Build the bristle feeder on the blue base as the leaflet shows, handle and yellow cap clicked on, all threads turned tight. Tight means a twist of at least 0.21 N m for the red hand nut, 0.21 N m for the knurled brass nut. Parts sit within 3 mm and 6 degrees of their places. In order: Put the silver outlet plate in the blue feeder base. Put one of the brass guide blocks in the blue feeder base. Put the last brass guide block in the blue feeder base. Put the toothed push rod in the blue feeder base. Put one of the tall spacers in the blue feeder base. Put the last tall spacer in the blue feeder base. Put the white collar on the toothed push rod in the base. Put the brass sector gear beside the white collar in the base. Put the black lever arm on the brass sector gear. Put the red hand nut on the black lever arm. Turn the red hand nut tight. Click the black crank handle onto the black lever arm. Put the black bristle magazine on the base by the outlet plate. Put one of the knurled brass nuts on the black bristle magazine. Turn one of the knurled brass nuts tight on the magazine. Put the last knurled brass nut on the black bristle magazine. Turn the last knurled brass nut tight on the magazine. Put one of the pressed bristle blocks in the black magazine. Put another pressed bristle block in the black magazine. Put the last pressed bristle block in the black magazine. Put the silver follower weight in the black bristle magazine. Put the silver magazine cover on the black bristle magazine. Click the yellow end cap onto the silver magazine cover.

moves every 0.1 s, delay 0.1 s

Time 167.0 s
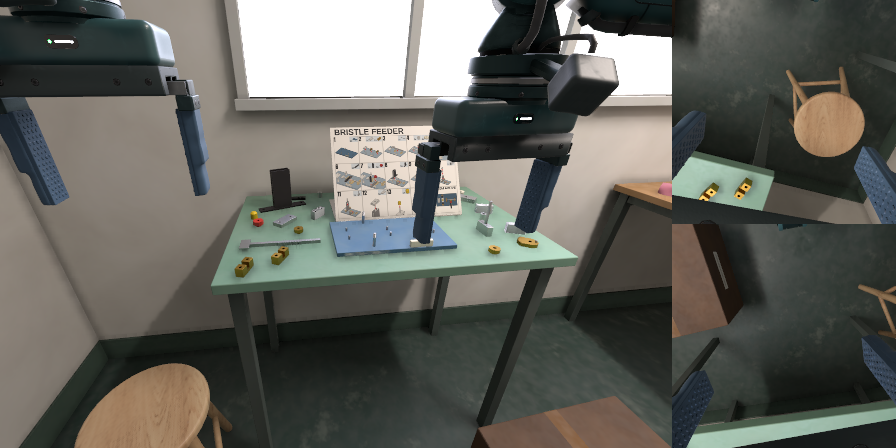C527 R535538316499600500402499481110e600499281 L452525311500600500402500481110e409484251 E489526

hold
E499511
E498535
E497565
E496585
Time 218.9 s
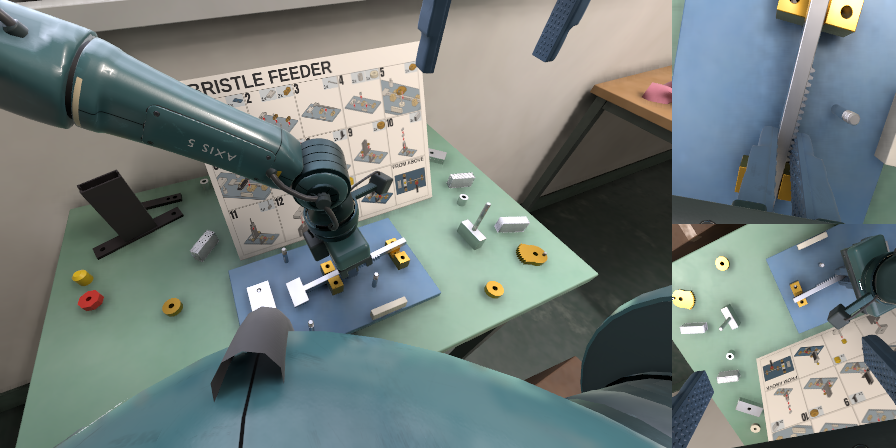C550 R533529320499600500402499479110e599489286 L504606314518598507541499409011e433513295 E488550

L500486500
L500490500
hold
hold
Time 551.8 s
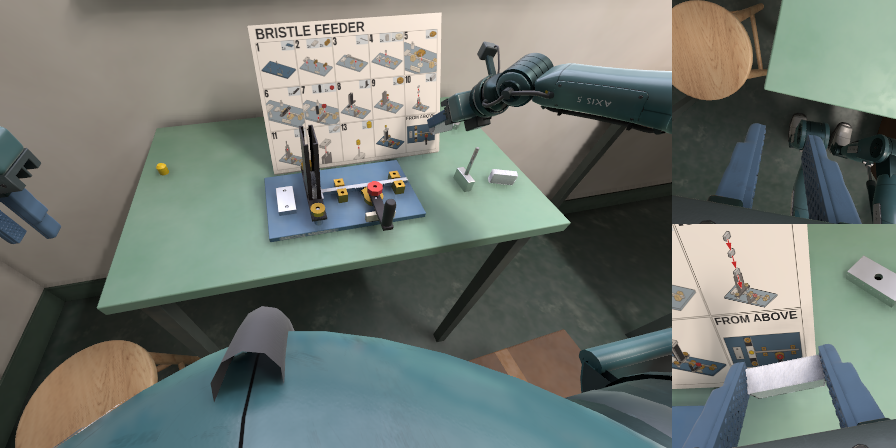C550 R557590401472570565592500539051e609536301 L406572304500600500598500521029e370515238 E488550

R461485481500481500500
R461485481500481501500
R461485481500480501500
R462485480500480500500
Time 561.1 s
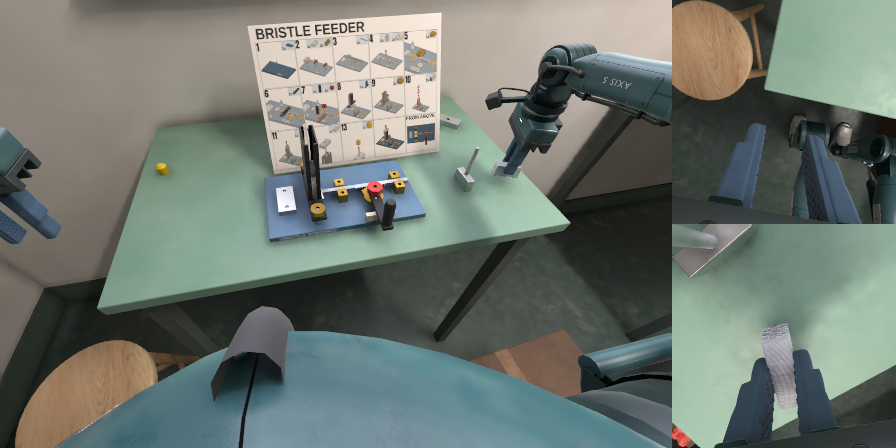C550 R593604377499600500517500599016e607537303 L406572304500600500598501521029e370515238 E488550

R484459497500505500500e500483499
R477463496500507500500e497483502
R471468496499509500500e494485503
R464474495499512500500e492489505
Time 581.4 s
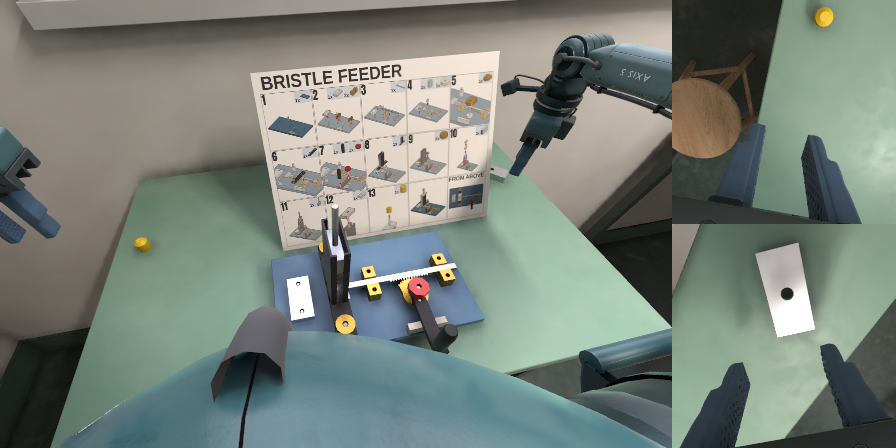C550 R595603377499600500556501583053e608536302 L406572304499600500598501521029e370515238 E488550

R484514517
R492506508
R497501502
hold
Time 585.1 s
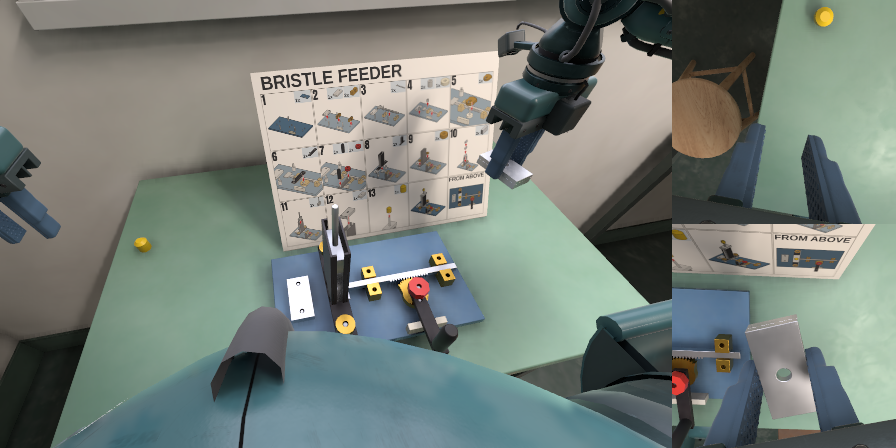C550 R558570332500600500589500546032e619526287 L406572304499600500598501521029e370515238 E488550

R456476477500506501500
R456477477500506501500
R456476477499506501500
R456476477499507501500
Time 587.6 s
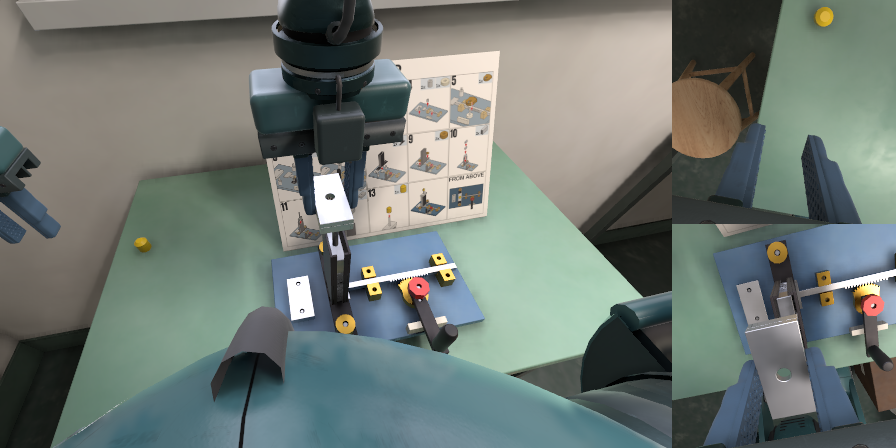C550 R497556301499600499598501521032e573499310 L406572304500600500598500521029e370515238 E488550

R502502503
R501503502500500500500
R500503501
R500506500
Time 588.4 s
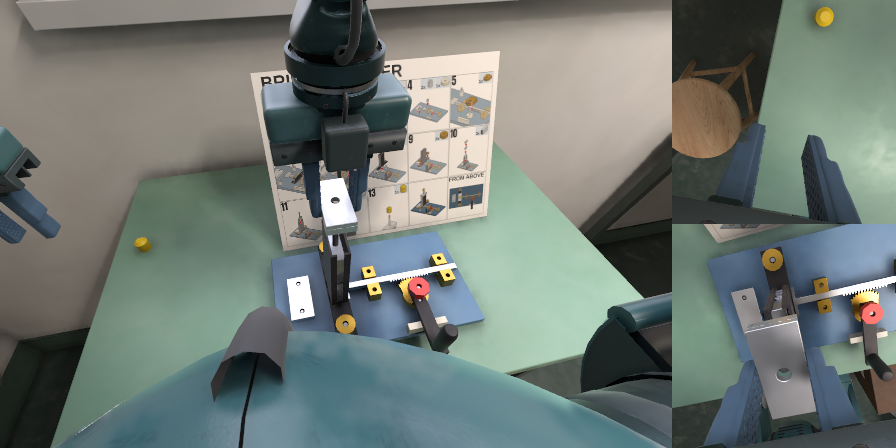C550 R498561303500600499598501521032e574501311 L406572304500600500598500521029e370515238 E488550

R500521501
R500516500
R500512500
R500506500
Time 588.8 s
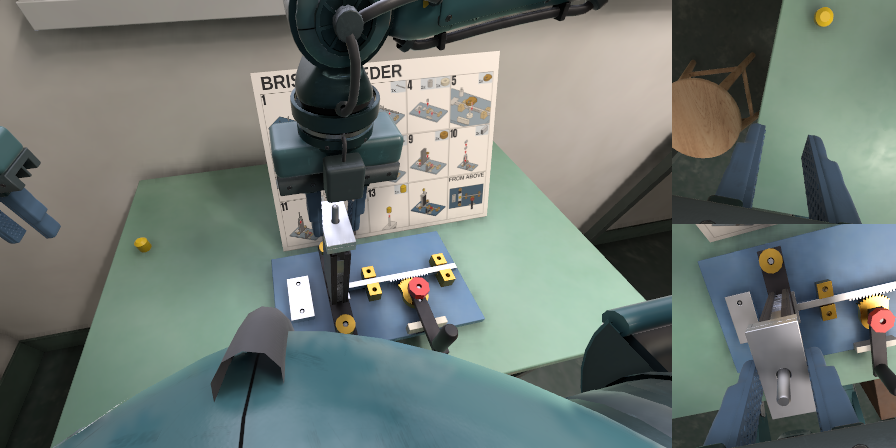C550 R498569303500600499598500521032e573504313 L406572304500600500598500521029e370515238 E488550

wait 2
R500500500
hold
R500502500
R500502500
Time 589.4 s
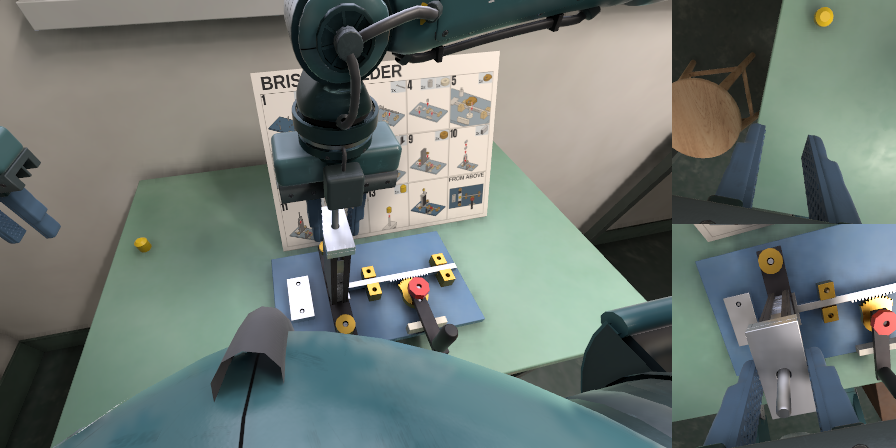C550 R498571303500600499598500521032e573505314 L406572304500600500598500521029e370515238 E488550

R500504500
R500506500
R500507500
R500506500
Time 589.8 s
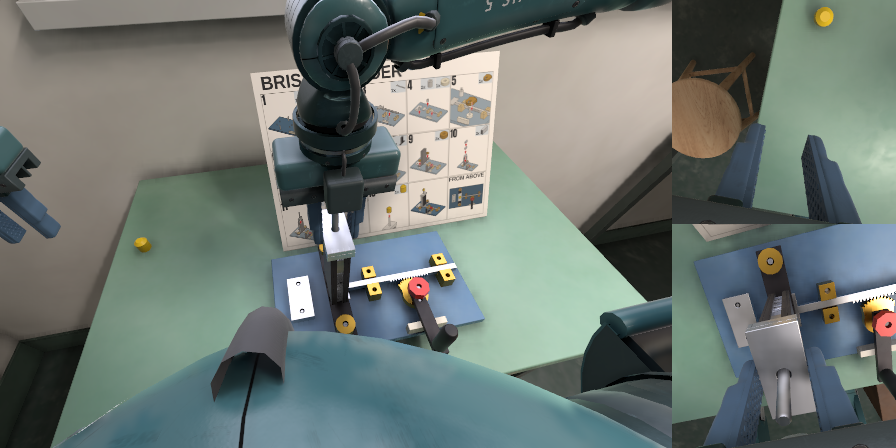C550 R498573303500600499598500521032e573506314 L406572304500600500598500521029e370515238 E488550

hold
hold
hold
R500501500500500500513 L500508506500503500513
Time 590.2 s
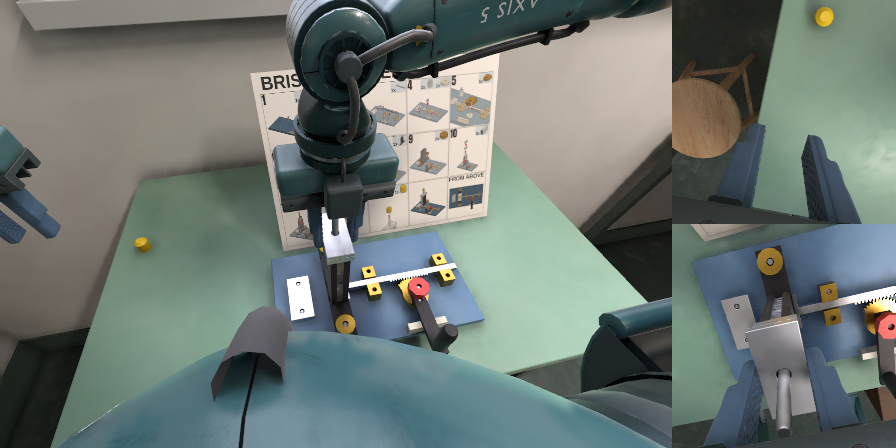C550 R498574303500600499598501521032e572507314 L406572304500600500598500521029e370515238 E488550

R500499500 L501516513500507500500
R501489500 L502527522500512500500
R500476501 L502534528500515500500
R500464501e504483490 L502539531500517500500
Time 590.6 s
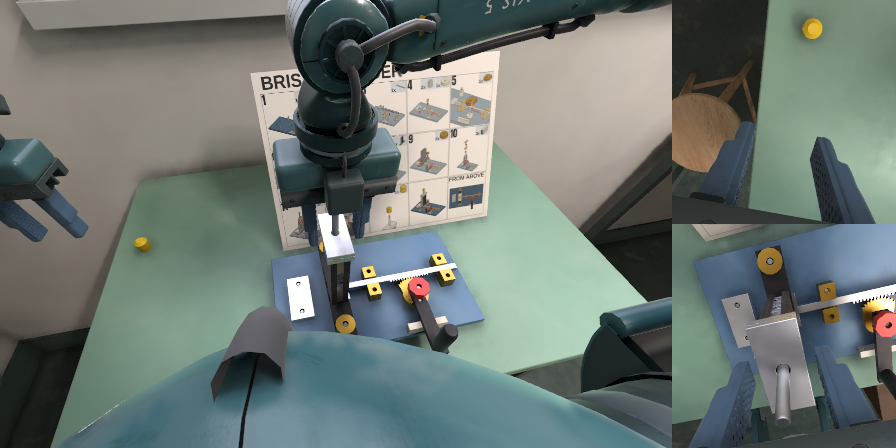C550 R499571303500600499598500521045e573506314 L406580310499600500600501509042e371516243 E488550

R501459501 L502540532501518500500
R507463503 L502540532501518500500
R515474508 L502538531501517500500
R528491517 L502533525501514500500e512511525
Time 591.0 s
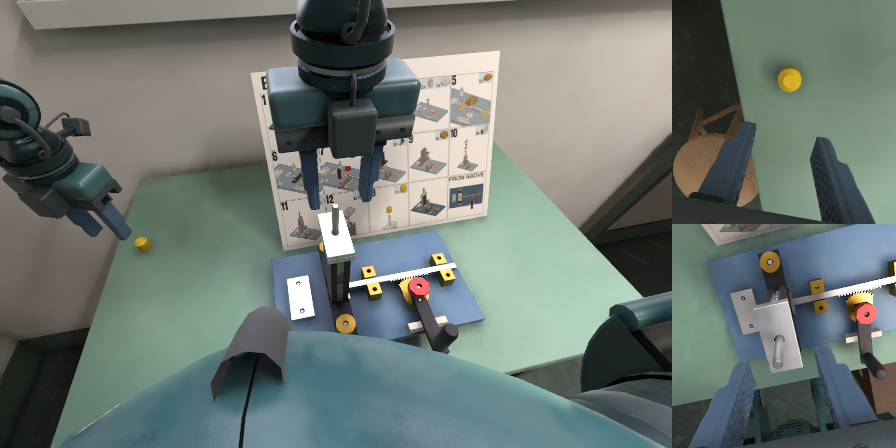C550 R500556304499600499598501521045e575500310 L407596323499600499599501484042e376520257 E488550

R538506523 L501525517501510500500
R545514526 L500514509
R547514526
R547514526
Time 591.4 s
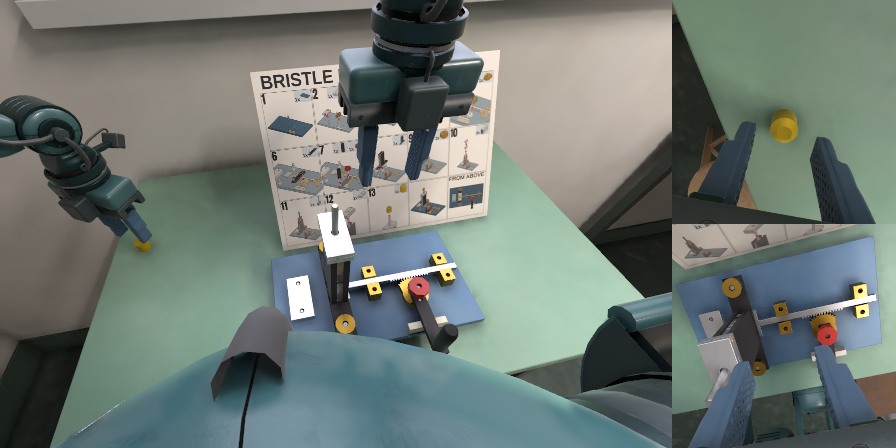C550 R516558313499600499598501521045e590505307 L407605329499600500596501472042e379524265 E488550

R547515527e536520482
R547515528
R546514527
R545514526
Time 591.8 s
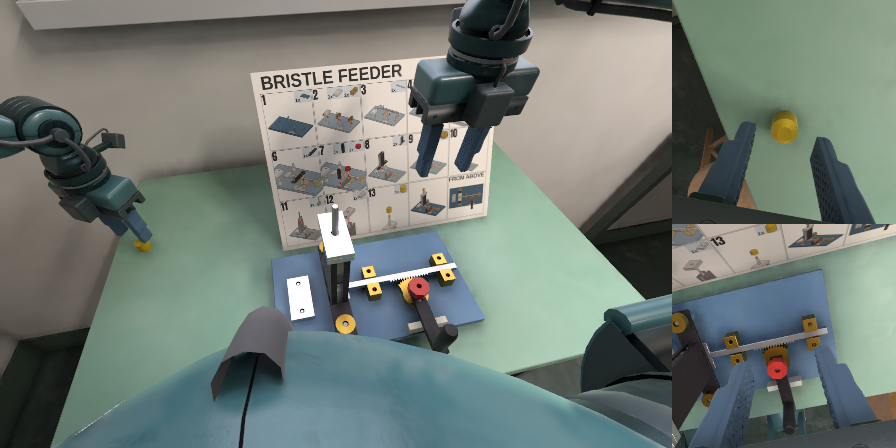C550 R536564325499600499598501521045e605515299 L407605329499600500596501472042e379524265 E488550

R542514524
R531517517
R519518510
R508512505
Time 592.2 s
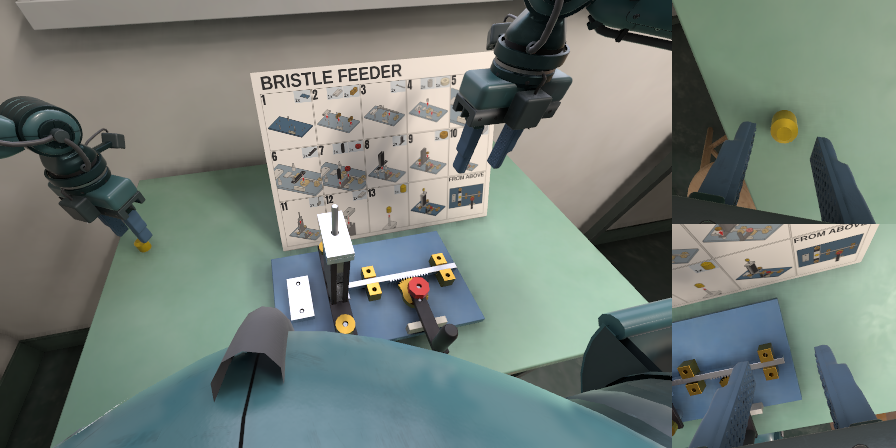C550 R551571334499600499598501521045e614522293 L407605329499600500596501472042e379524265 E488550

hold
R500501500
hold
R500500500
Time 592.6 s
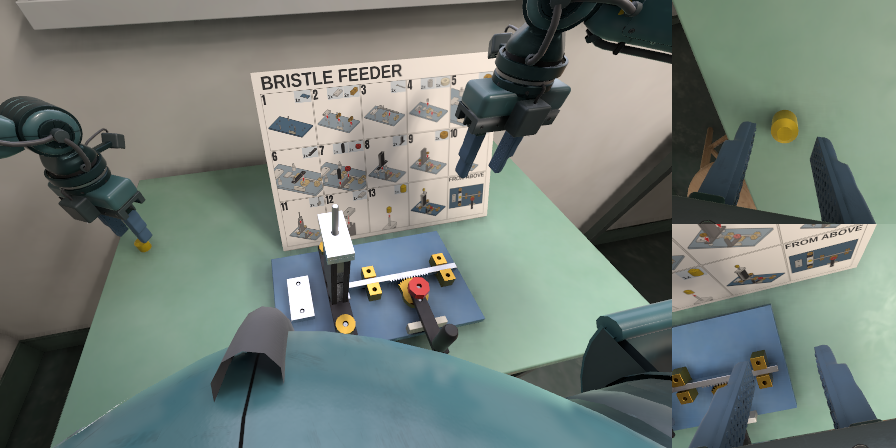C550 R552573335499600500598501521045e615524292 L407605329499600500596501472042e379524265 E488550

hold
L500500499
hold
L500500499
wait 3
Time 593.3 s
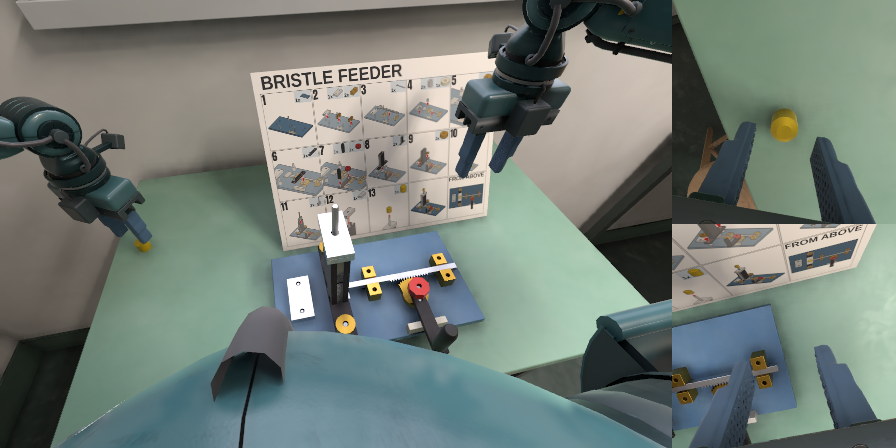C550 R552573335499600500598501521045e615524292 L407605329499600500596501472042e379524265 E488550

L500507500
L500514500
L500518499
L500517500
L500512500
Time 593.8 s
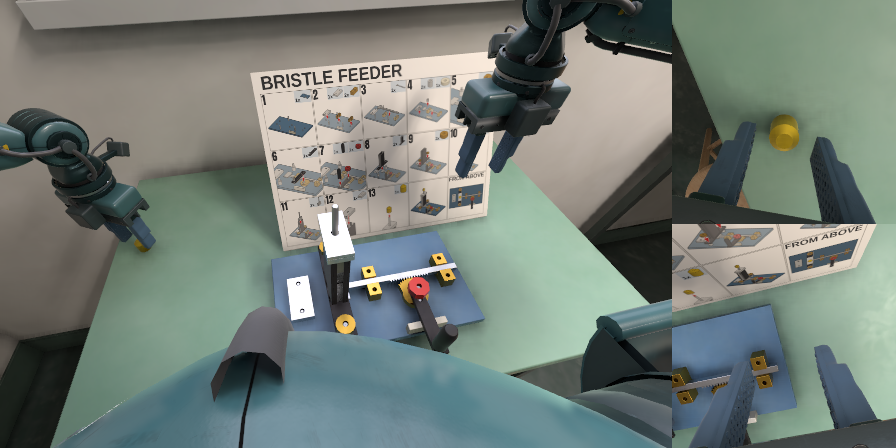C550 R552573335499600500598501521045e615524292 L407610329499600500596501472042e379526266 E488550

L500506501
L500502500
hold
hold
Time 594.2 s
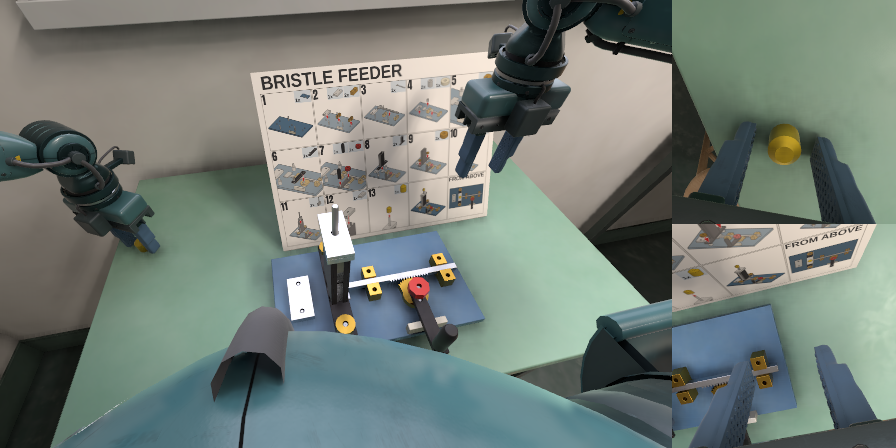C550 R552573335499600500598501521045e615524292 L407613329499600500596501472042e380528267 E488550

L500500500499500500460
L500500500499500500460
L501500500500501500464
hold
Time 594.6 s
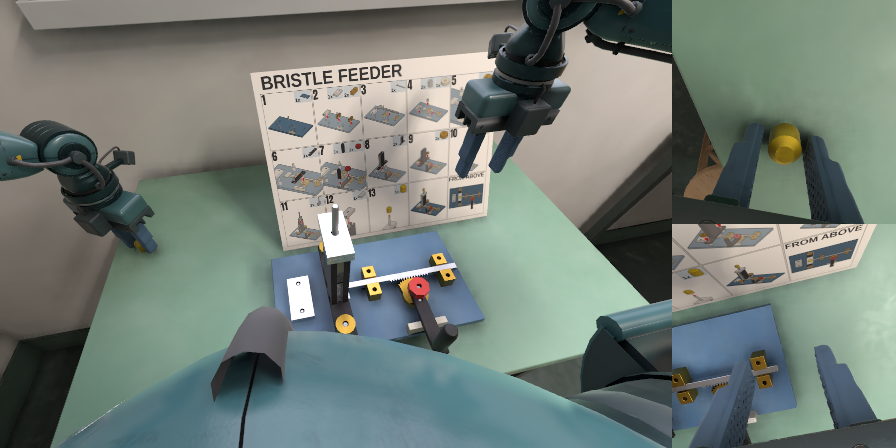C550 R552573335499600500598501521045e615524292 L407613329499600499596501472027e380528267 E488550

L500500500
hold
L500498500
L501491500
L504482499500499500500
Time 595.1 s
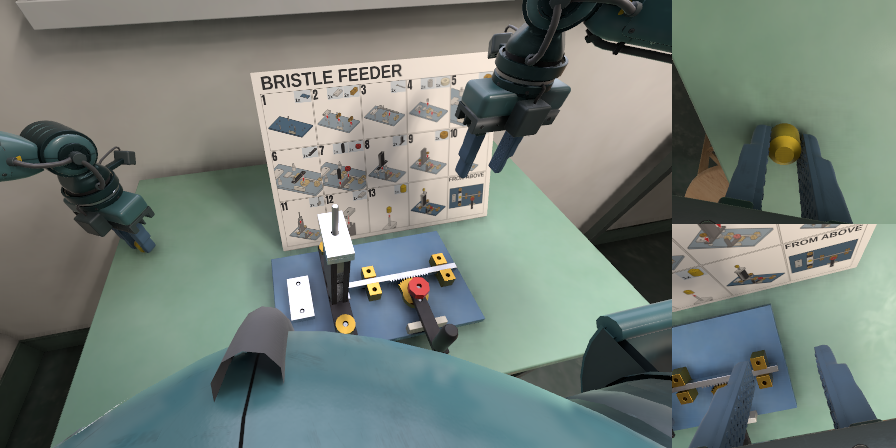C550 R552573335499600500598501521045e615524292 L407613329499600500596501471021e380528267 E488550

L515477495500497500500
L528475491500496500500
L538474488500494500500
L543472486500493500500e509480505
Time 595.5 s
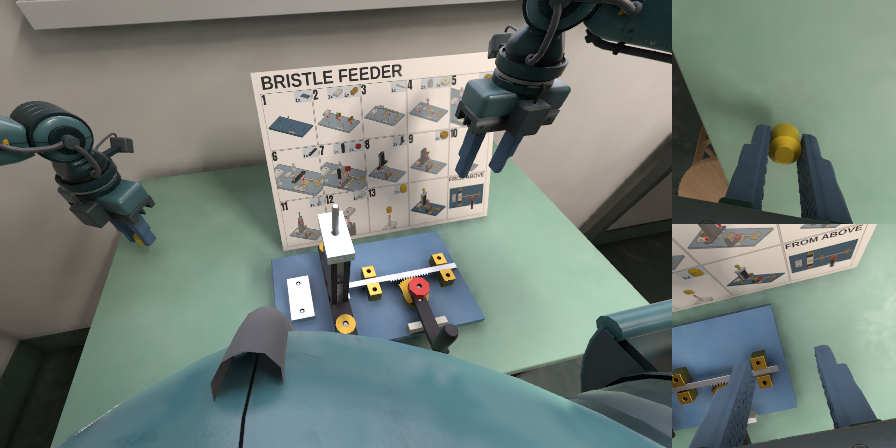C550 R552573335499600500598501521045e615524292 L413605327499600500597501475021e380524266 E488550

L545472485499493499500e512479507
L545472485499494499500
L545472485499493500500
L545471485500493500500
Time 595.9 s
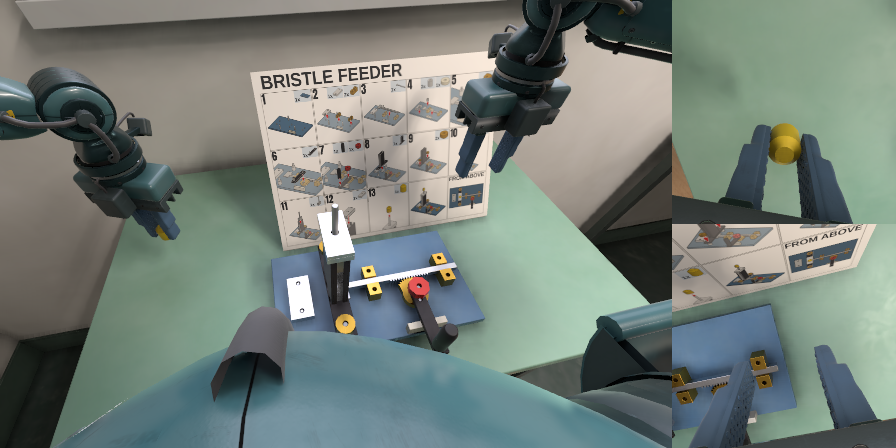C550 R552572335499600500598501521045e615524292 L431593321500600500599500484021e384515268 E488550

L545472485500493500500
L545472485500493499500
L545472485500493500500
L545472486500493500500e528476510
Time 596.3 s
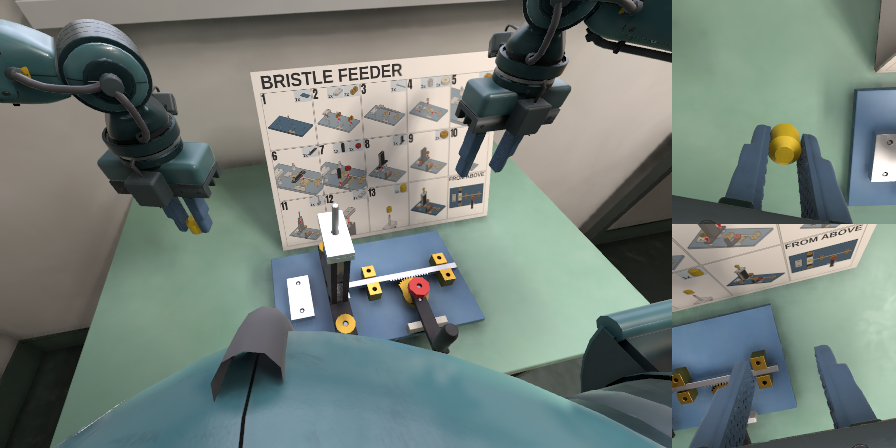C550 R552572335499600500598501521045e615524292 L450581315499600500600501495021e392507272 E488550

L545472486499494500500e530475509
L545472486499493499500
L545472485500493499500
L545472485500493500500
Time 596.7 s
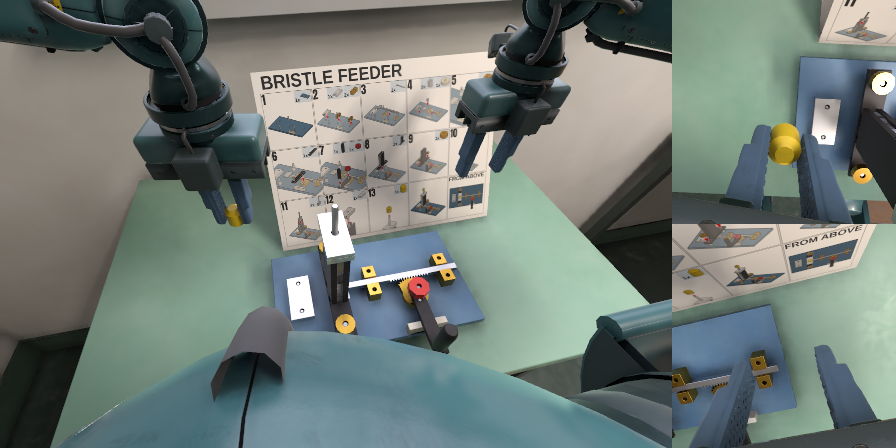C550 R552572335499600500598501521045e615524292 L472568308499600500600501506021e408496277 E488550

L545471486500493500500
L544472486500493500500
L541475486500494500500
L537481488500495500500
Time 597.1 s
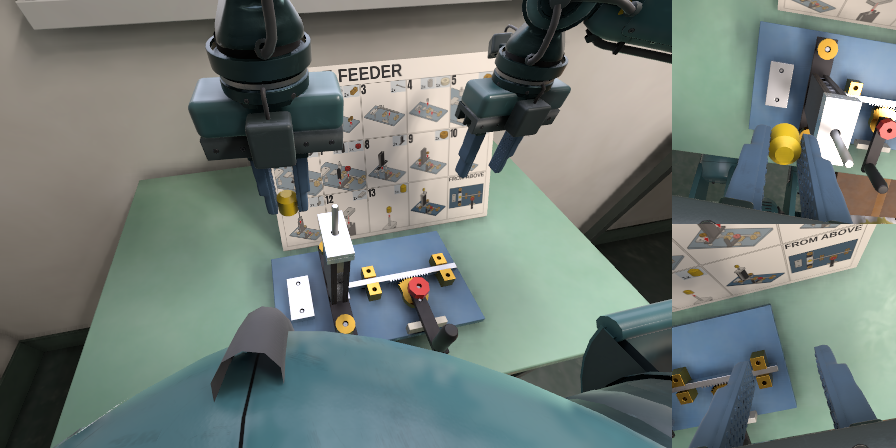C550 R552573335499600500598501521045e615524292 L488557303499600501599501515021e419490278 E488550

L526495492500496499500
L515508495
L505510498
hold
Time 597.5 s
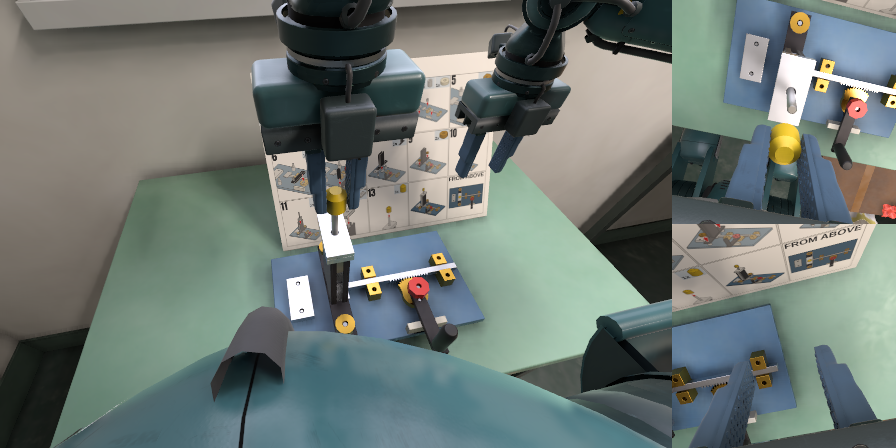C550 R552572335499600500598501521045e615524292 L499554299499600501598500520021e429487279 E488550

L500500500
hold
L500500501
L499500504
L498500507
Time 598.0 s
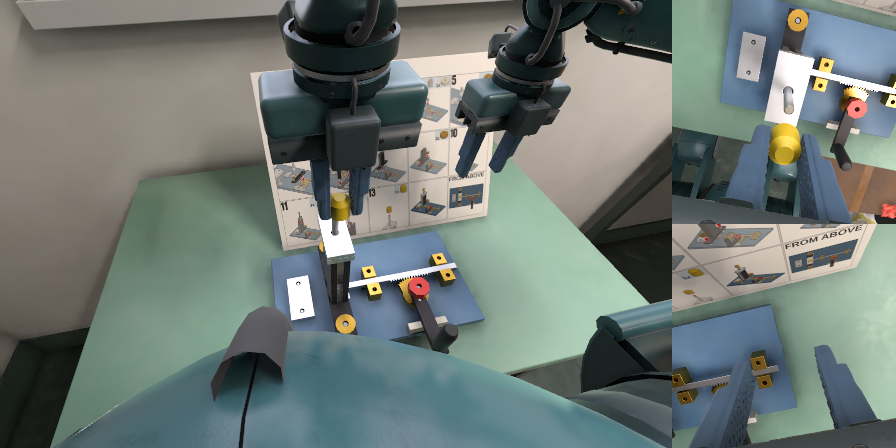C550 R552572335499600500598501521045e615524292 L500555300500600501598500520021e429487279 E488550

L498500509
L498500509
L498501506
L499502504
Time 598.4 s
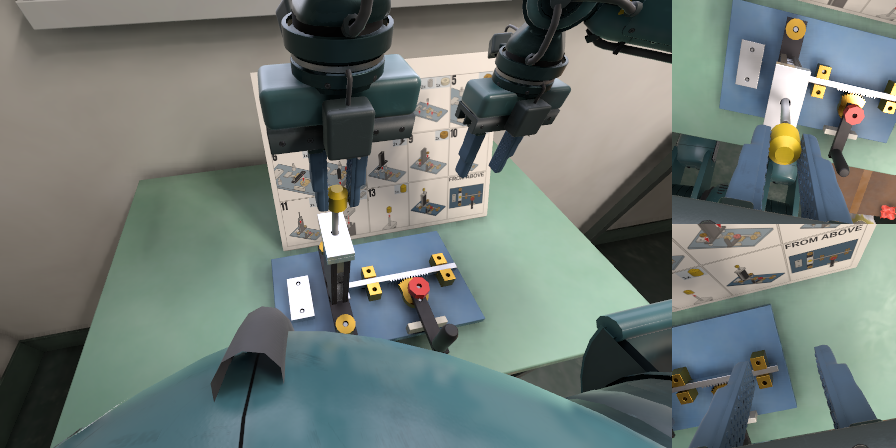C550 R552572335499600500598501521045e615524292 L499555303500600501598500520021e429488280 E488550

L499503502
L500504501
L500505500
L500507500
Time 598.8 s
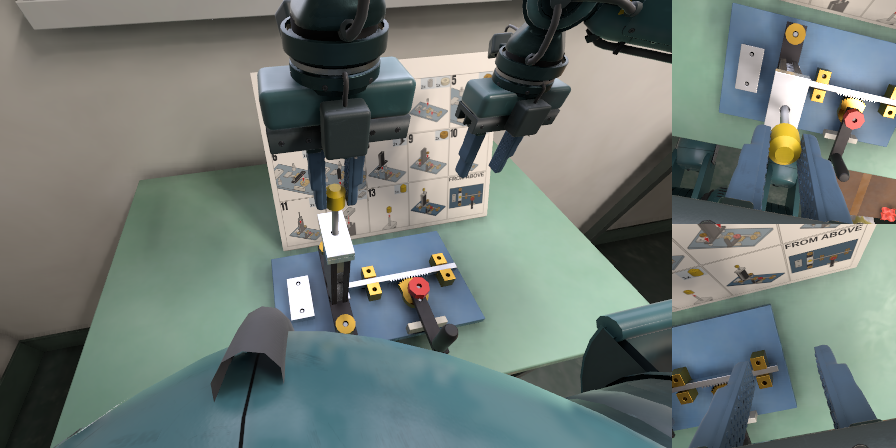C550 R552572335499600500598501521045e615524292 L499556304500600501598500520021e429489280 E488550

L500507500
L500506500
L500505500
L500504500
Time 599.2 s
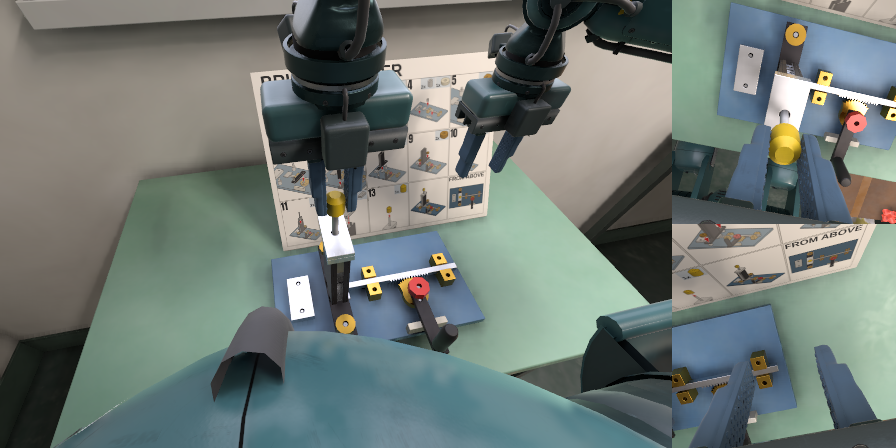C550 R552572335499600500598501521045e615524292 L499559304500600501598500520021e429490281 E488550

L500503500
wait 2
L500503500
L500505500
L500507500
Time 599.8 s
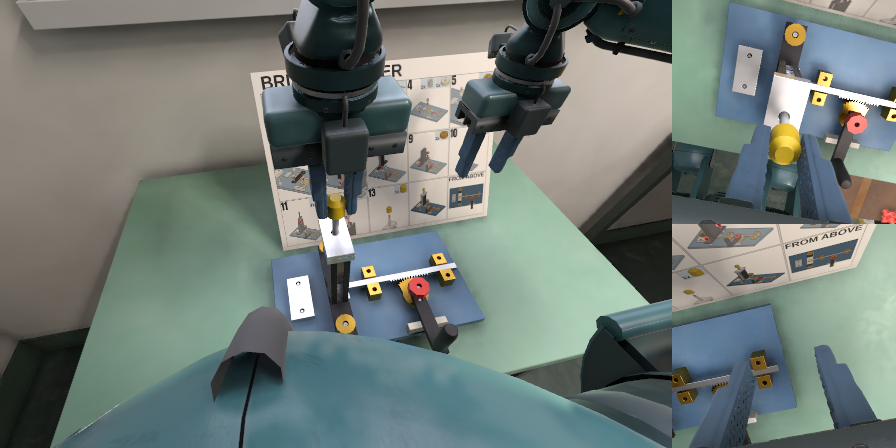C550 R552572335499600500598501521045e615524292 L499560304500600501598500520021e429490282 E488550

L499509500
hold
hold
L500504500499500501500
L500499500
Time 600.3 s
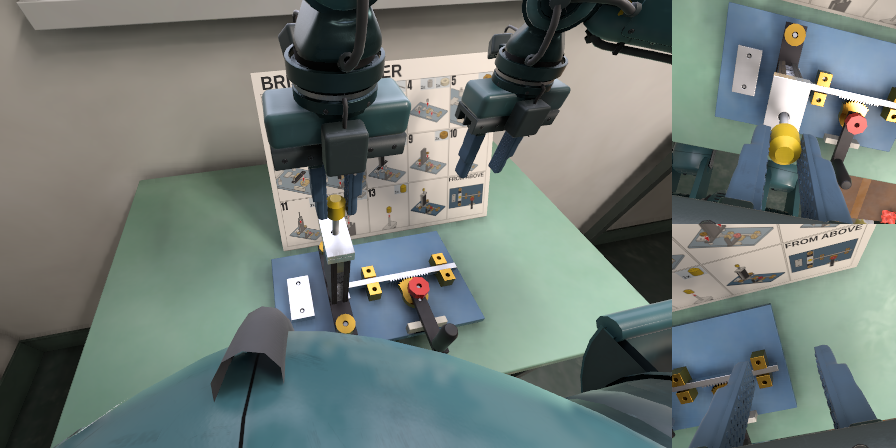C550 R552573335499600500598501521045e615524292 L499560304500600501598500520021e429490282 E488550

L500495500
L500492499
L500493499
L500496500
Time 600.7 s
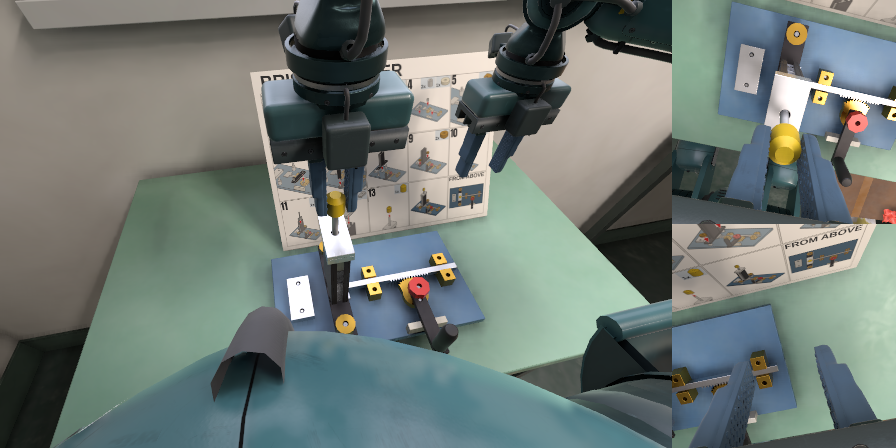C550 R552572335499600500598501521045e615524292 L499559304499600500598501520021e429490281 E488550

hold
hold
L500502500
L500504501
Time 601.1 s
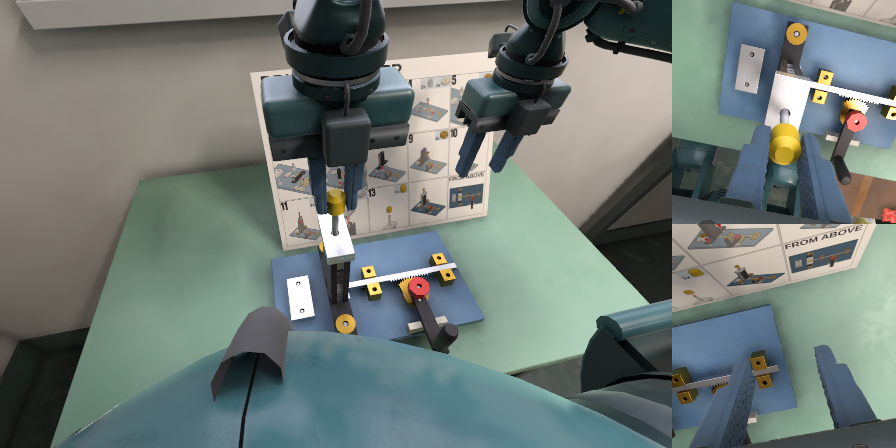C550 R552572335499600500598501521045e615524292 L499558304499600500598501520021e429490281 E488550

L500506501
L500505500500500500513
hold
hold
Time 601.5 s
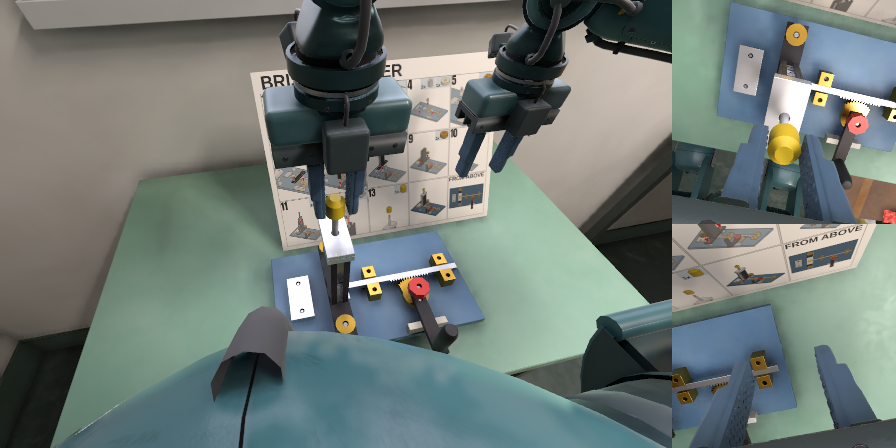C550 R552572335499600500598501521045e615524292 L499560304499600500598501520029e429490282 E488550

hold
L500499500
L500490500
L499480500
L494474496
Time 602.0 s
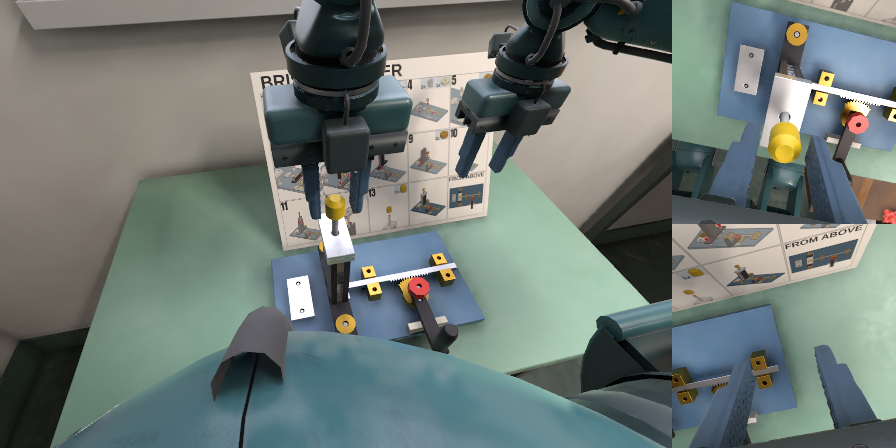C550 R552573335499600500598501521045e615524292 L499559304499600500598501520034e429490281 E488550

L487475491e486488485
L476483482
L466493475
L460499470
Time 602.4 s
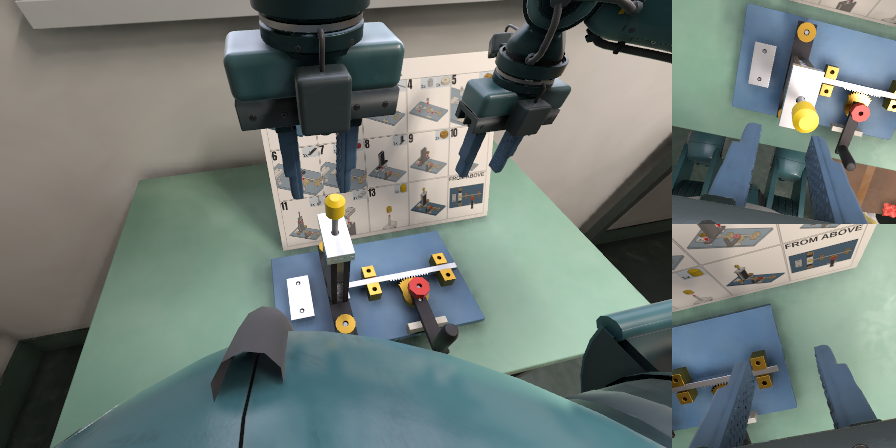C550 R552572335499600500598501521045e615524292 L493549300499600500598501520034e423485276 E488550

L460500471
L467500475500500500500
L475501481
L486501490
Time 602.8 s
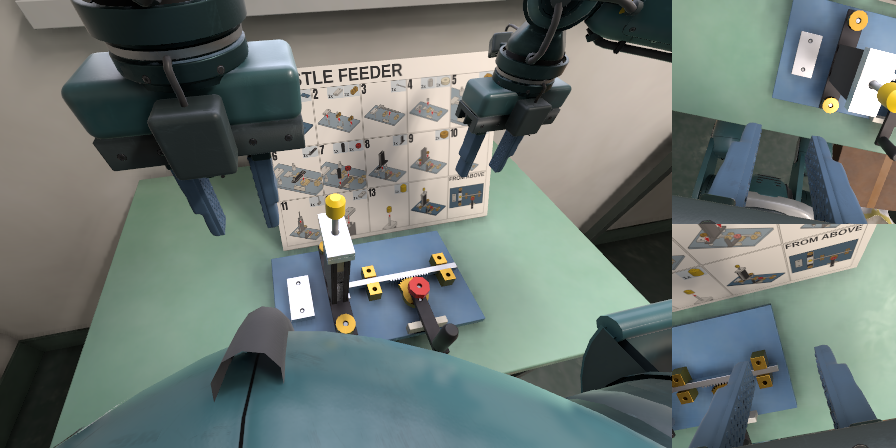C550 R552572335499600500598501521045e615524292 L478549288500600501598500520034e407485267 E488550

L495500497
hold
hold
hold
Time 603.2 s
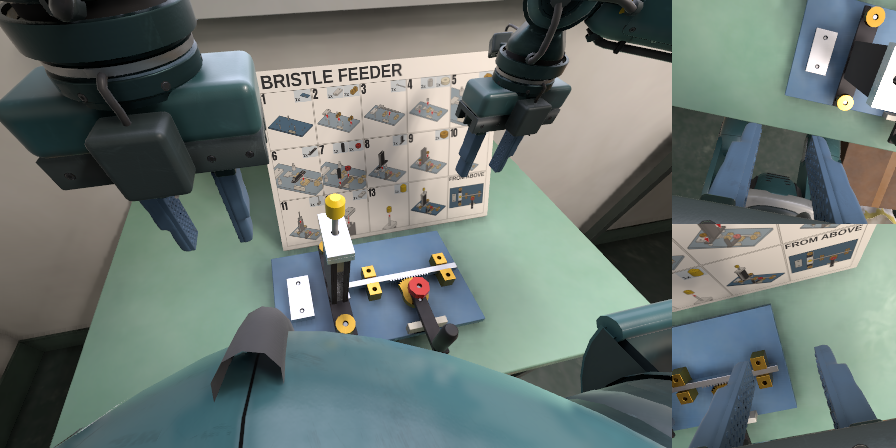C550 R552572335499600500598501521045e615524292 L475549286500600501598500520034e403486264 E488550

hold
hold
hold
hold
